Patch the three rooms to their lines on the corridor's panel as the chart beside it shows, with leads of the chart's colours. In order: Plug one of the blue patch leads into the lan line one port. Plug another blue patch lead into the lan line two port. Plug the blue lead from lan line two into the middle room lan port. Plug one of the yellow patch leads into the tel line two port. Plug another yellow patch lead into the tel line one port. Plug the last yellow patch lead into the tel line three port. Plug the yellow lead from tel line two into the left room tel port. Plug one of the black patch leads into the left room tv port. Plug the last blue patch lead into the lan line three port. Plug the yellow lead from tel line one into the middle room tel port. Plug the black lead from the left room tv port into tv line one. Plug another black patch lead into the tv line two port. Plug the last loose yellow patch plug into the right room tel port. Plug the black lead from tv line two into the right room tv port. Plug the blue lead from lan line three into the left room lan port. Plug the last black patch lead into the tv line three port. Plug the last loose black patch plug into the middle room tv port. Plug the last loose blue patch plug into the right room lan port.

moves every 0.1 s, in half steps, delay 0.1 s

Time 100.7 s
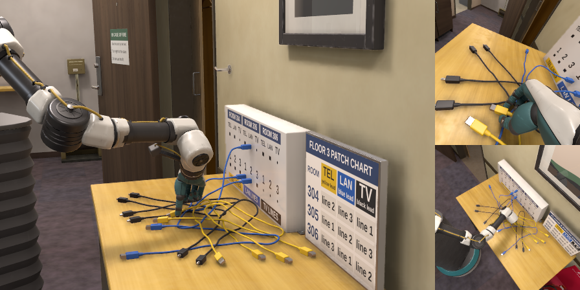C512 R472624635477597501502499600004t515533625i516561626m506544574r490540566l479539560e414556583

Rt503525489i505475488l501500497
R503490505t503525489i505475488m500500497r500500497
R511478514500502500500t503526490m500500497r500500497l501501498
R515472521500508500500t503525490m500500497l501500498
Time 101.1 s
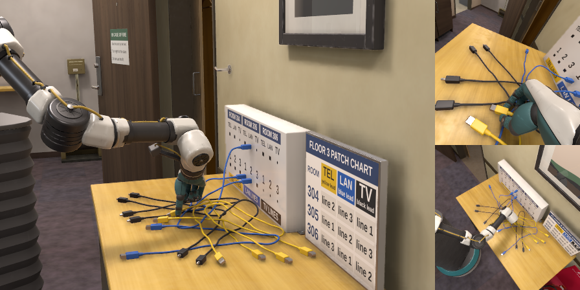C512 R472624635477597501502499600001t515535623i516558625m506544571r490540563l479539557e414556583

R515472521501518502500m500500497r500500497l500500498
R513474518499528503500m500500497r500500497l500500498
R512478516499534503500
R511478517501538502500m500500497r500501498l500501498
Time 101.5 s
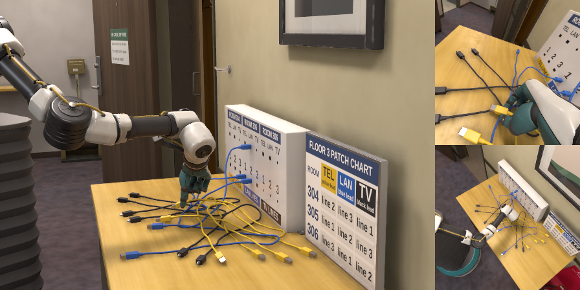C512 R476618640476597504517500599001t515535624i516558625m506544567r490540559l479540554e414554582

R509480515502538503500
R507482512502538503500m500500497r500501498l500501498
R507484512502538503500
R506486513502538503500
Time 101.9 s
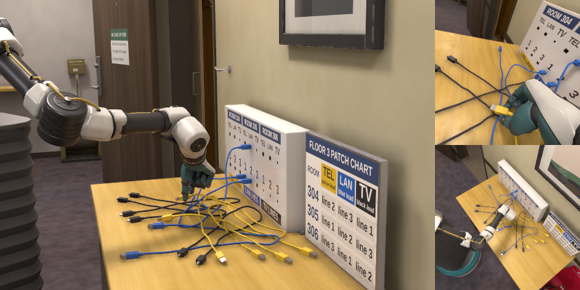C512 R478615642476596511539499592002t515535624i516558625m507544565r491541557l479541552e413551578

R505486511501538502500m500501499r499502499l500501500
R502486511501538502500
R502486511502538503500
R502488511504538502500
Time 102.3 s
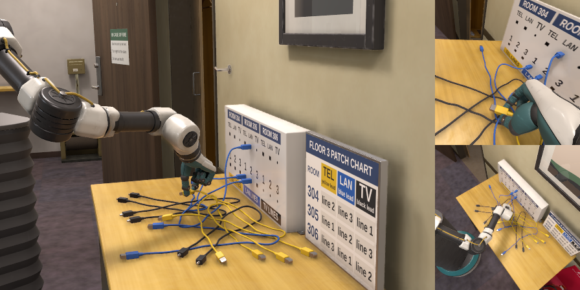C512 R480613645478596518563500578002t515535624i516558625m507545563r490542556l478542551e411548572

R501490509504540502500
R501490509504540502500
R501488509504538502500
R498490508504538502500
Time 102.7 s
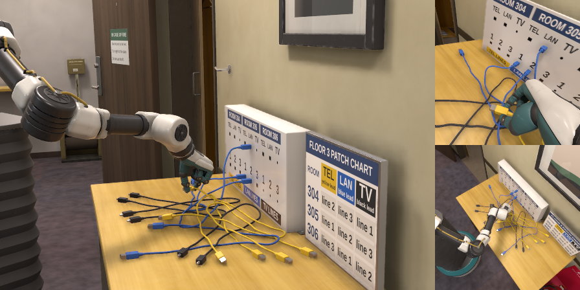C512 R480611647482595526581499558002t515535624i516558625m507545563r490542556l478542551e408548569

R498490508504538502500
R497490507504538502500
R497490507503540501500
R497492507503540501500
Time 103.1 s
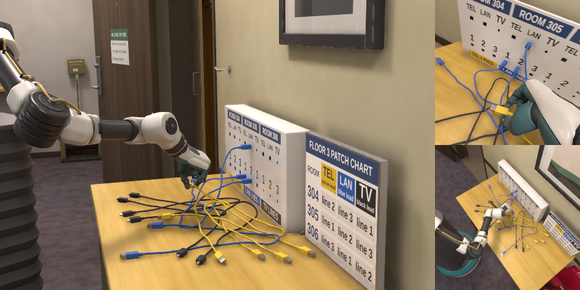C512 R481609648488594532594500535002t515535624i516558625m507545563r490542556l478542551e405551569

R497492507503540501500
R497492507504538500500
R496492505504538500500
R495492503504538500500
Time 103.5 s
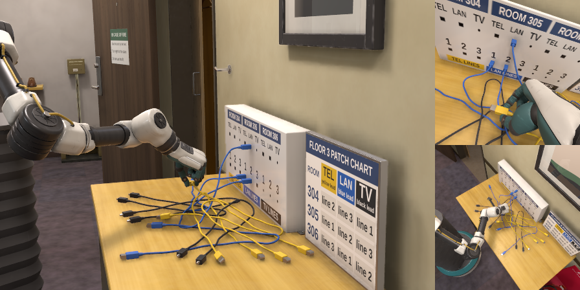C512 R481608649498593537600500507002t514535624i516558625m507545563r490542556l478542551e400559572

R495492503504538500500
R495494503504538500500
R493494504503538501500
R490494504502538499500
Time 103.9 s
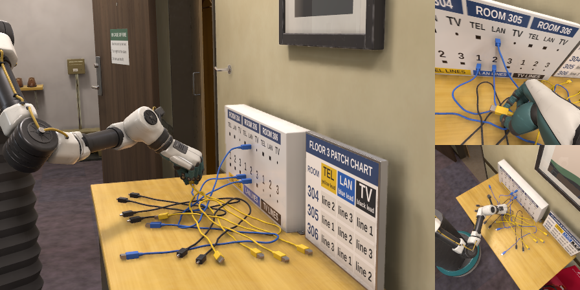C512 R480607649509592539597500477002t514535624i516558625m507545563r490542556l478542551e393569580

R491494501503538498500
R489494497503538498500
R488494496503538498500t506525489i505476489
R486496497502536499500
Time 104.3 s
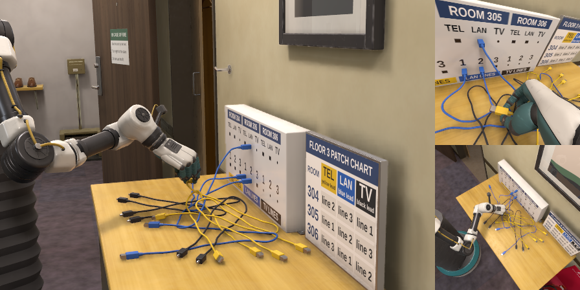C512 R479606649519591538589500455002t513535624i516558625m507545563r490542556l478542551e389576586

R485496495502534499500
R486498492502530499500
R486498492502524499500
R489498493499516498500
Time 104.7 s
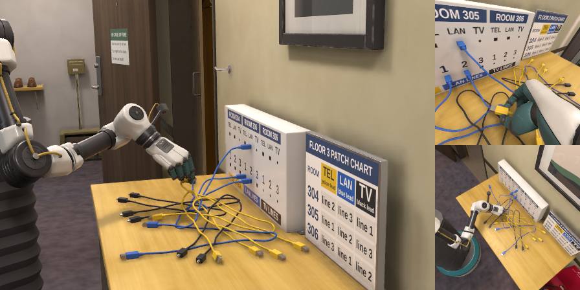C512 R477606647529590534576500435002t514535623i516559625m507545563r490542556l478542551e385581595

R493496497499508498500
hold
hold
hold
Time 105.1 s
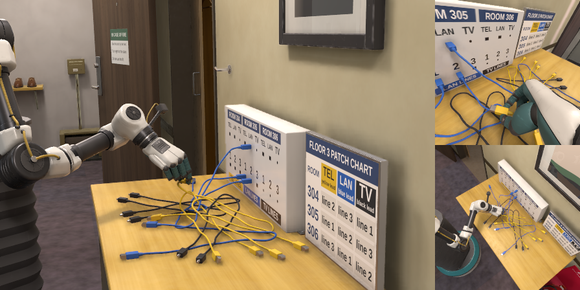C512 R476606646532589531570500429002t514535623i516559625m507545563r490542556l478542551e384582597

hold
hold
R499498503
hold
R499498503
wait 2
B501499505
B506497518
B512493535
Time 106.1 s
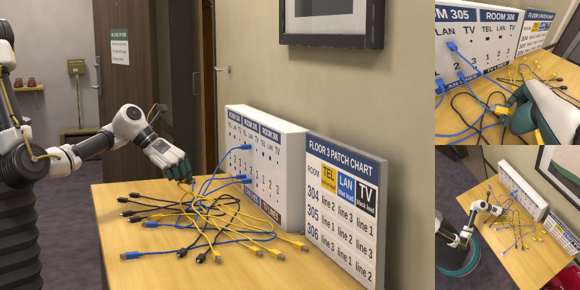C512 R476606647532589532571500430002t514535623i516559625m507545563r490542556l478542551e384582598

B517491550
B519490559
B520490559
B517490552
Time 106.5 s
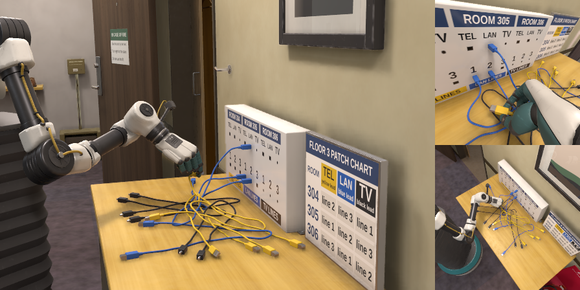C512 R483606670527589536580500440002t514535623i516559625m507545563r490542556l478542551e398582609

R491494501500500500500 B513493539
B506497520
hold
hold
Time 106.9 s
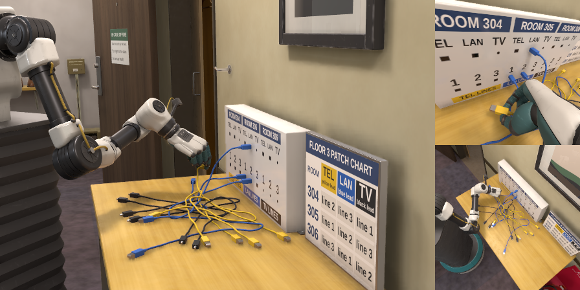C512 R486607692522590538587500450002t514535623i516559625m507545563r490542556l478542551e409583620

hold
hold
hold
hold
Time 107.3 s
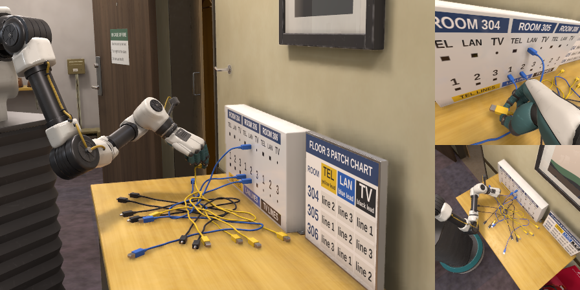C512 R485606691522589539587500450002t515535623i516559625m507545563r490542556l478542551e409582619

hold
hold
hold
R497496502500506500500
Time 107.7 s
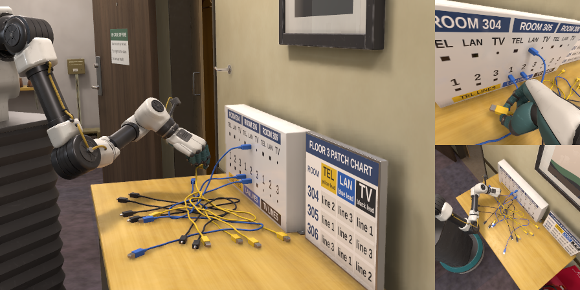C512 R485606691522589539587500450002t515535623i516559625m507545563r490542556l478542551e409582619

R495498503502512499500
R494498506502518499500
R494500509502522499500
R495500510503530498500
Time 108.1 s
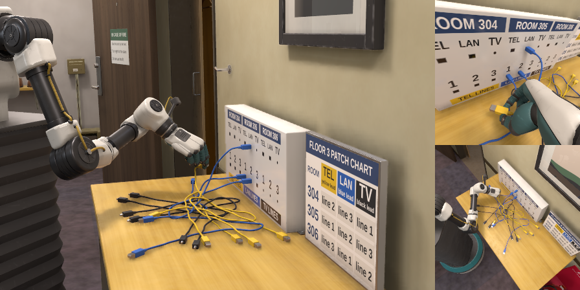C512 R485606691525589538583500444002t515535623i516559625m507545563r490542556l478542551e407584623

R493500511502534496500
R494500513502534496500
R495502515502534496500
R499502517502534496500
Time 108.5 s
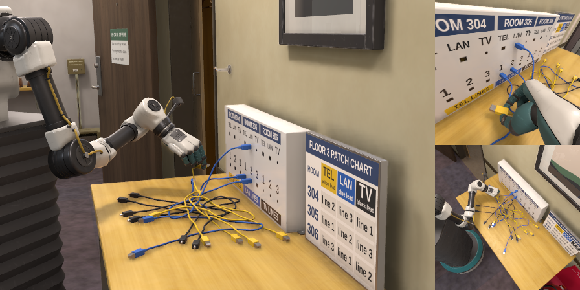C512 R484607693535588533568500427002t515535623i516559625m507545563r490542556l478542551e402587635

R502504518502534496500
R509504518502534496500
R514504519502534496500
R521506522502534496500
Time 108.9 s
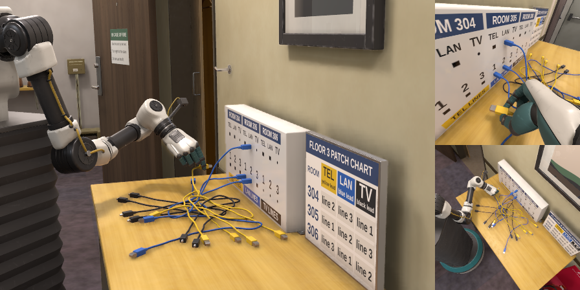C512 R485608696544586525549500413002t515535623i516559625m507545563r490542556l478542551e402587647

R531508523501532494500
R542510523501526494500
R547510523501518497500
R545508519
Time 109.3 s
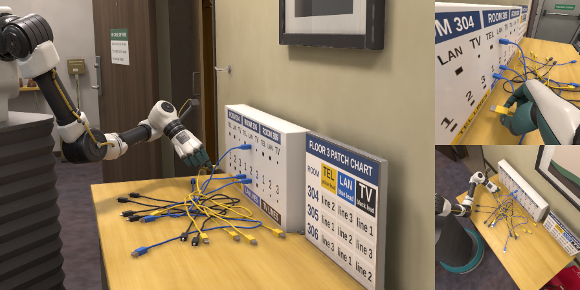C512 R492610700552584515529500404002t514535623i516559625m507545563r490542556l478542551e407582659

R536504513
R519500505
hold
hold
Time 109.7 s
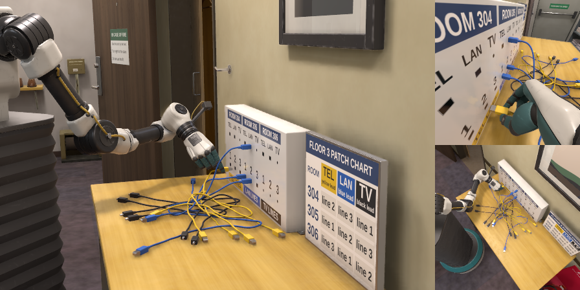C512 R500612703552584513525500403002t514535623i516559625m507545563r490542556l478542551e412578665

R496496500
hold
hold
R502496503500506500500
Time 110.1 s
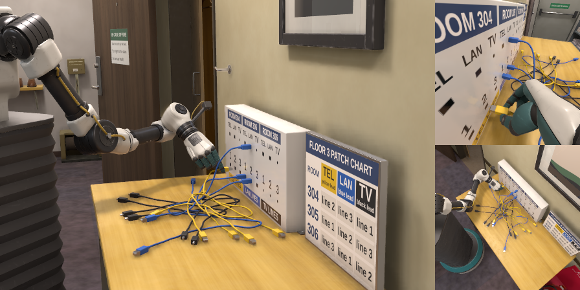C512 R500612703552584513525500403002t514535623i516559625m507545563r490542556l478542551e412578665

R506496506502510499500
R509496506502508499500
R507498503
R506496501
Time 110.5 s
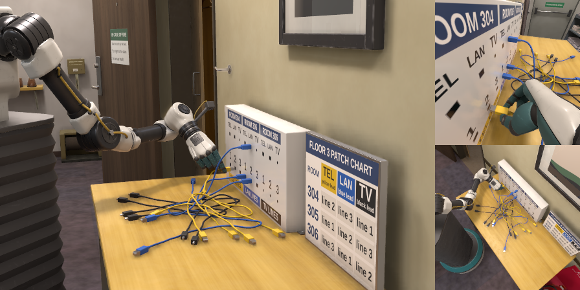C512 R502612704553584511520501402002t514535623i516559625m507545563r490542556l478542551e414576667

R506496501
R504496502500502500500
R505496504500504500500
R506496506500506500500
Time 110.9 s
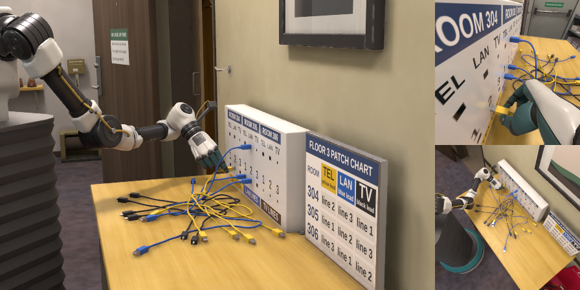C512 R503612704553584511520500402002t515535623i516559625m507545563r490542556l478542551e415575669

R506494506500506500500
R504494507500504500500
R503494505499504498500
hold
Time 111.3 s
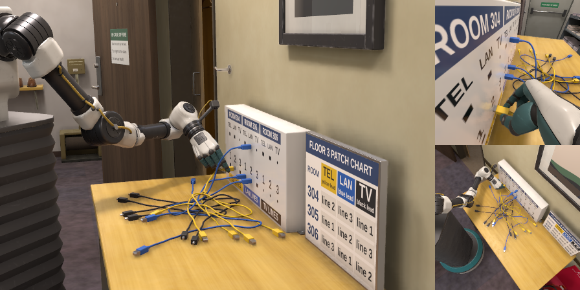C512 R504612705553584509516500401001t515536623i516559625m507545563r490542556l478542551e416573671

R499496503
hold
hold
hold
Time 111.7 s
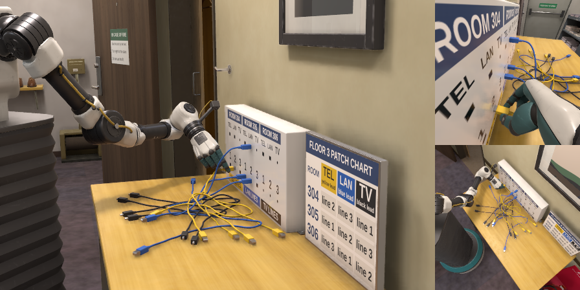C512 R504612705554584508515500401001t515536623i516559625m507545563r490542556l478542551e416573672

hold
Rt505520493i504480492
R498498501t501508498i501492498
Rt500499500i500501500
R497496499t500497500i499502500
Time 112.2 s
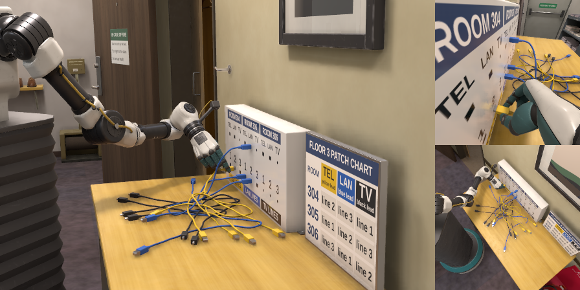C512 R504612705554584508515500401002t515536623i517560626m507545563r490542556l478542551e416573672

R490498495500498500500i499501499
R481498493500496500500
R476498491
R477496493502498499500
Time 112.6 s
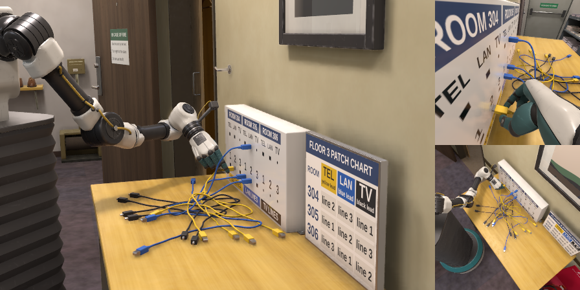C512 R503613705554584509516500401006t515533623i515562625m507545563r490542556l478542551e415574671

hold
Rt500498500m500499503r500499502l500499502
Ri500501501r500499504
Rt500498501m500499507r500497505l501498505
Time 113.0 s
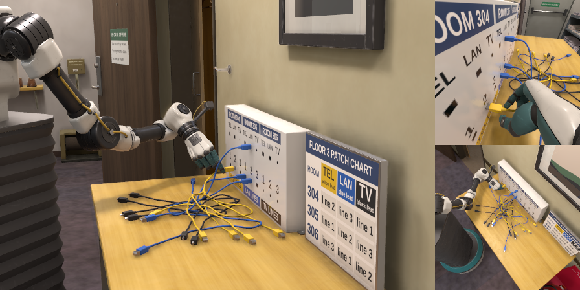C512 R500612704554584510517500402006t515533623i515562625m507545563r490542556l478542552e413576669

Rt500498501m500500505r500499506l500499504
R496496498m500500503l500500503
Rt500504500i500494500m499500505r500500504l501499504
R499494494498498501500r500500503l501499503
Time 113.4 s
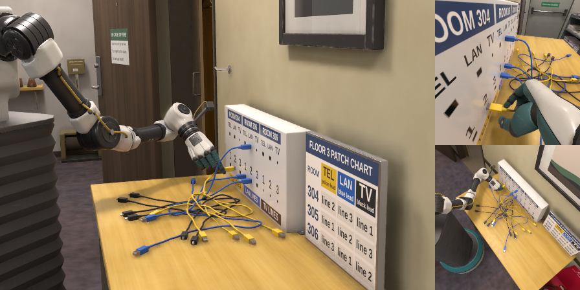C512 R500612704554584510517500401009t515530624i515564626m507544570r490540563l478540557e413576669

R502492492t501505500i501493500
Rt500504500i501493499m500500501
Rt500504500i501493499
R500496500t501504499i501494498
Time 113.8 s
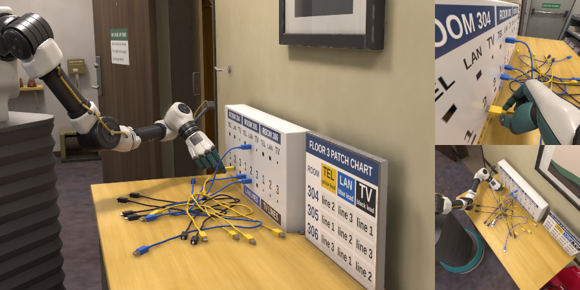C512 R501612703553584510518500402000t515535624i516556626m506544574r490540566l479539559e414576668

Rt502514495i503485494m500500498r500500497l500500498
R500494504t503524490i505475488m500500497l501500497
R504494510t504529486i505470484m500500497r500500497
R507492512t505531485i506467482m500500497r500500497l501501497
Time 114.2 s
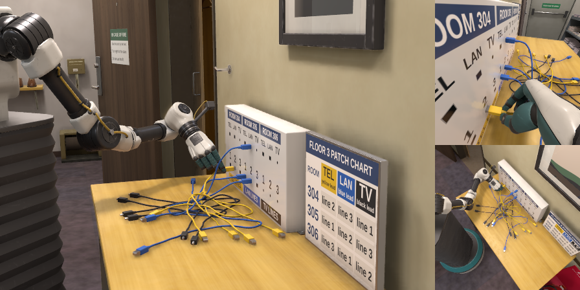C512 R501612703553584509518500402000t514537624i517554625m506544572r490540564l479539558e414576668

R513492513t506533483i508465479m500500497r500500497
R518492515m500500497r500500497l500500498
R522494517m500500497r500500497l500500498
R522494517i508464479m500500497l500500498
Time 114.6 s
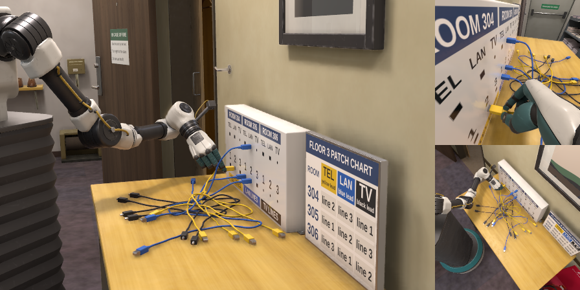C512 R501612704552585508517499402000t513539623i516554626m506544569r490540561l479540555e415575670

R518496515
Rm500500497r500501498l500501498
hold
hold
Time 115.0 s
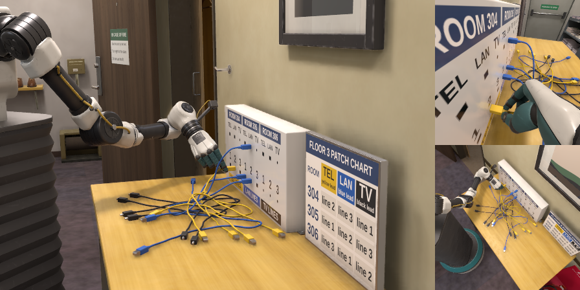C512 R502612704552585508517499401000t513540623i516555626m506544565r490540558l479540552e416573671

Ri508463478m500501498r500501499l500501499
R512494509t506528486i507467481m500501500r500501500l500501500
R504494502500498500500t504512495i503484492m500500504r500499502l501499502
R500496500t502493500i500505498m500497506r500499505l501498506
R498494501500500500500t502486501i499513499m500499505l500498504
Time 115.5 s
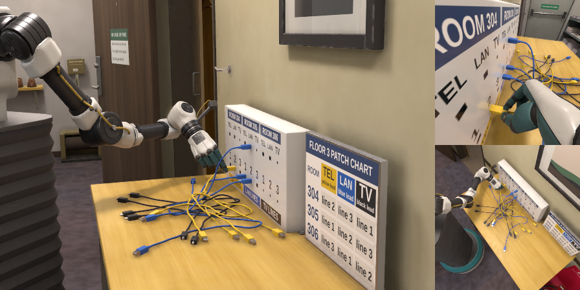C512 R502612704552585508517499401000t514539623i516555626m506545565r490541557l478541552e416574671

R492486498t502485501i499515500r500500503l500499503
R480474491500498500500t501487501i499513501m500500502r500500502l500500502
R469468479499490506500t500496501i500504501m500500502r500500502
R464464468497482511500t499500500i500499500m500500502r500500502l500500502
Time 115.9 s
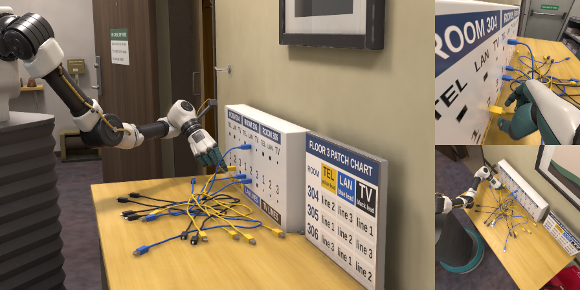C512 R501610704552585508518499402017t516525624i515570625m506543570r490540562l478539557e415575669

R467468462497476514500t500502500i500497500m500500502r500500502
R468474456496472517500t500502500m500500502r500500502l500500502
R472480454493468519500m500500502
R474484455493468519500m500501502r500500501
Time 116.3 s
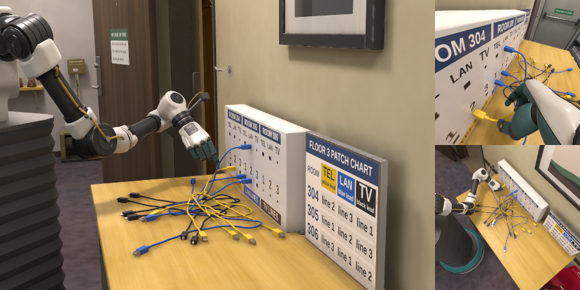C512 R493604695540591515535500406016t515525624i515569625m506543573r490540565l478539559e412582654

R475488456490468518500
R478492460490466518500
R482494464489468516500
R486494469490470514500
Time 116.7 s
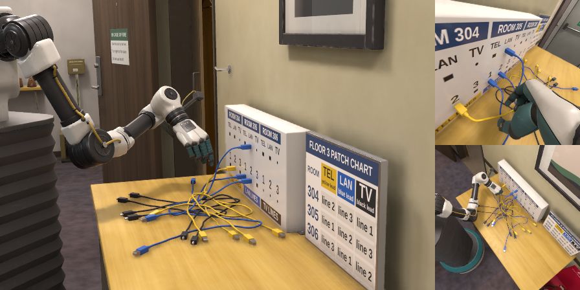C512 R489603688526595516554499416016t515525624i515569625m506544574r490540566l478539560e413583643

R488496477491476512500
R493496485492480510500
R496496493494486506500
hold
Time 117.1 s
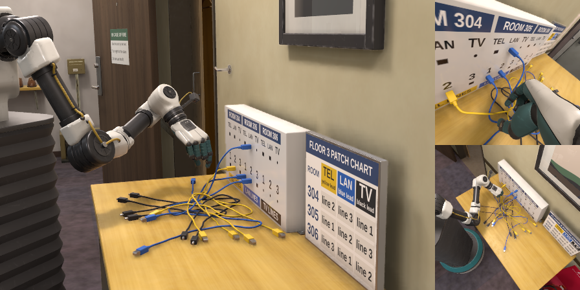C512 R487602682515598514569500427016t515525624i515568625m506544574r490540566l478539560e416581633

hold
R498498501
hold
hold
B495497500
